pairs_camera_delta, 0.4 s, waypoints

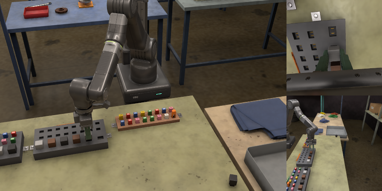R -226 157 1293, 1 80 60, 23 58 -78, 25. Base. Camera 971, 0 -80 -60

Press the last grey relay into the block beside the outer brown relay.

position x=+0 y=+15 z=+13 rotation rx=+0.3 ry=+0.2 rz=+0.1 grip=-25 | base forward=+0 left=+0 turn_left=+0.0
